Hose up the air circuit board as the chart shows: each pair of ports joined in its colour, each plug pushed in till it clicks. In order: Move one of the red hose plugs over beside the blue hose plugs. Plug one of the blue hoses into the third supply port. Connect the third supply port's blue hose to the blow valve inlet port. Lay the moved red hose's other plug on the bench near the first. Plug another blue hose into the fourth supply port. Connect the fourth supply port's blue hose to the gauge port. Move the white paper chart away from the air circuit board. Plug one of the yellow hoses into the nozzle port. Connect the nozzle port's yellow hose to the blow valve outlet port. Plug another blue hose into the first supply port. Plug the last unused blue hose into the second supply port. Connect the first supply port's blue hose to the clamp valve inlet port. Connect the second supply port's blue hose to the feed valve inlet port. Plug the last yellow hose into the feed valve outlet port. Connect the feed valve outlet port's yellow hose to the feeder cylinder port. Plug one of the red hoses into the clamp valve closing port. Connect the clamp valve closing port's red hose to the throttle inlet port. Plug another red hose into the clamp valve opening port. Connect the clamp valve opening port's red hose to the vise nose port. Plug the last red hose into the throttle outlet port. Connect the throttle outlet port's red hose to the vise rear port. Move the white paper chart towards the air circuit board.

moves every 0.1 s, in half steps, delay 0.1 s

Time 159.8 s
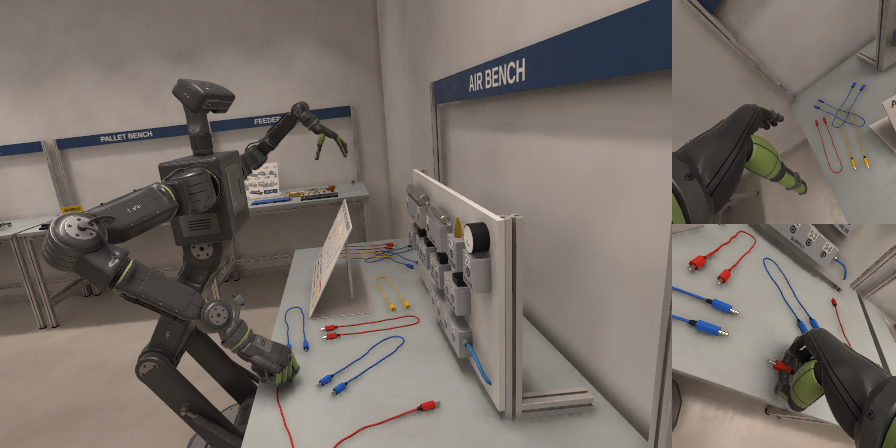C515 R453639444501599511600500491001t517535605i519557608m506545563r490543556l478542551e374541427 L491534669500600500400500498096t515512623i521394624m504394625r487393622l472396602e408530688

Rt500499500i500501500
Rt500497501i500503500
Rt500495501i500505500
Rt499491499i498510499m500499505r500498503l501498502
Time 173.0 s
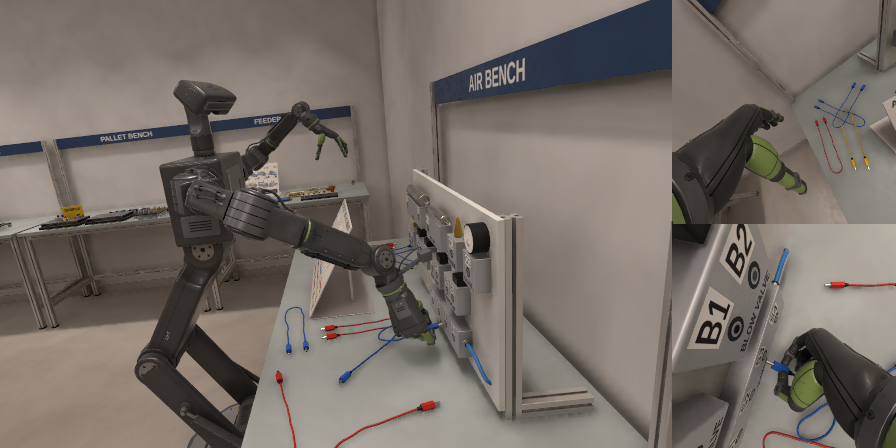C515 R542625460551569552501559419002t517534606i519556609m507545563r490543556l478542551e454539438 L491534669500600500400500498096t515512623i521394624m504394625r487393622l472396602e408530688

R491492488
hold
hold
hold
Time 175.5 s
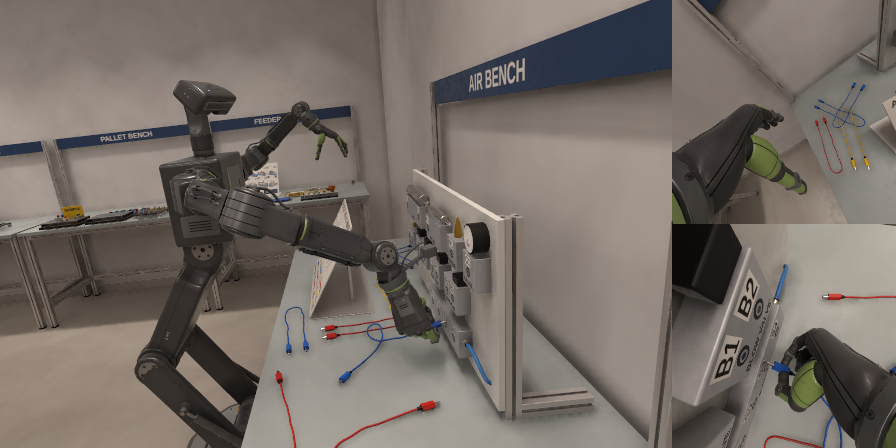C515 R544621456551569552501559419001t516534606i519556609m507545563r490543556l478542551e453539437 L491534669500600500400500498096t515512623i521394624m504394625r487393622l472396602e408530688

R496496499
R492498500
R487500499
R485500499
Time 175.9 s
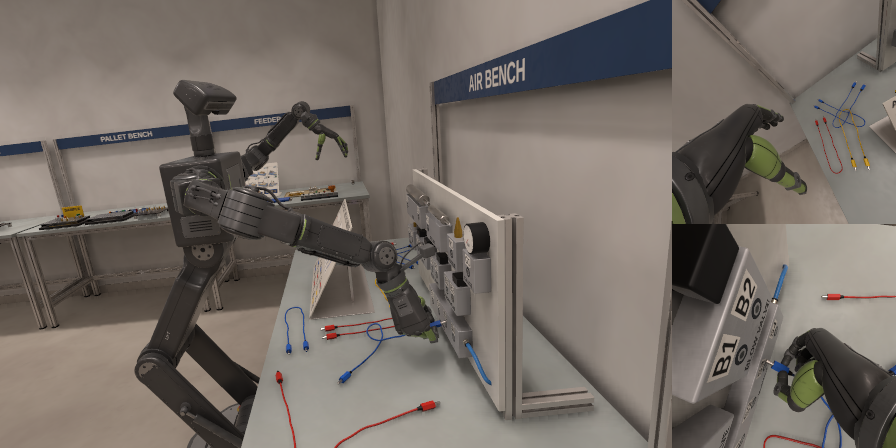C515 R543621456551569552501559419002t518534607i519556609m507545563r490543556l478542551e452538436 L491534669500600500400500498096t515512623i521394624m504394625r487393622l472396602e408530688

R487498499
hold
hold
hold
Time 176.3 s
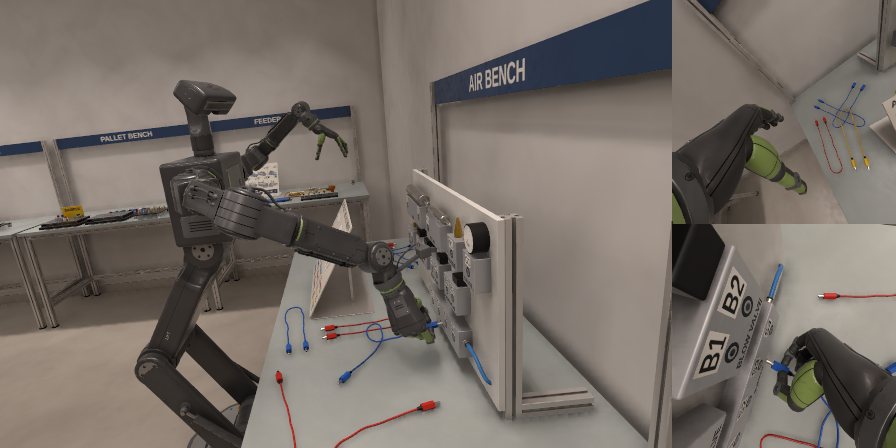C515 R541621456551569552501559419002t518534607i519556609m507545563r490543556l478542551e451538435 L491534669500600500400500498096t515512623i521394624m504394625r487393622l472396602e408530688

R496508509
R492516518
R491512514
R495502505
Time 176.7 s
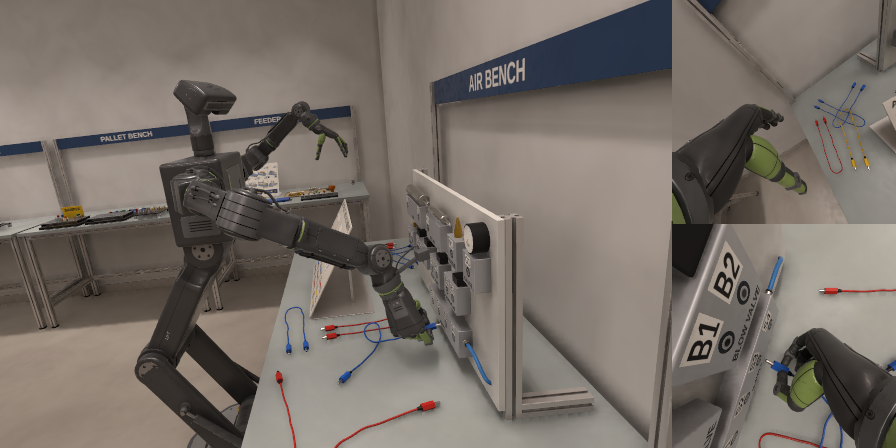C515 R540624459551569552501559419002t518534606i519556609m507545563r490543556l478542551e452539436 L491534669500600500400500498096t515512623i521394624m504394625r487393622l472396602e408530688

hold
hold
R505500503
R510504508
R510504508
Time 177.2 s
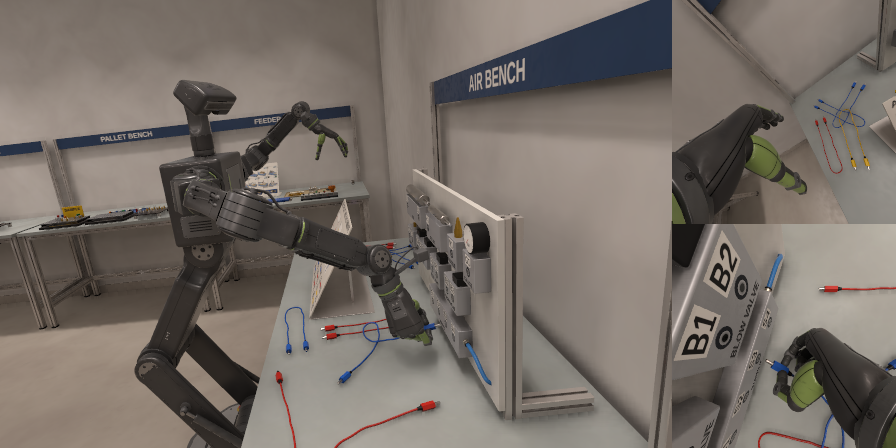C515 R541624459551569552501559419001t518534606i519556609m507545563r490543556l478542551e453540437 L491534669500600500400500498096t515512623i521394624m504394625r487393622l472396602e408530688

R507500504
R504498499
R504496499
R504496499
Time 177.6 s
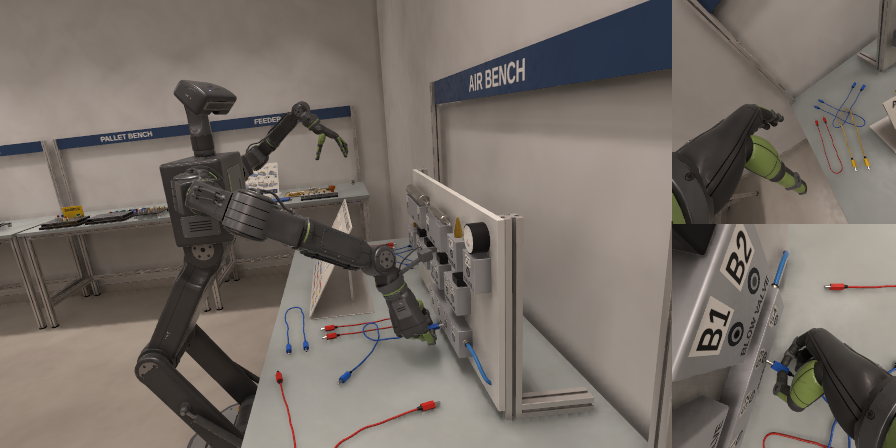C515 R543624460551569552501559419002t518534607i519556609m507545563r490543556l478542551e454540438 L491534669500600500400500498096t515512623i521394624m504394625r487393622l472396602e408530688

R506498501
R506496499
R503494497
R501492496
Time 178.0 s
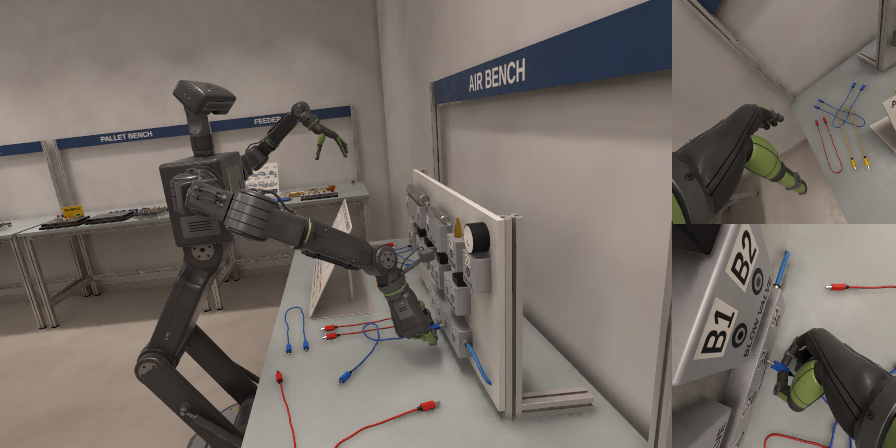C515 R543624460550569551501559419002t518534606i519556609m507545563r490543556l478542551e455540438 L491534669500600500400500498096t515512623i521394624m504394625r487393622l472396602e408530688

R501490496
R501490494
R499490494
R500488492
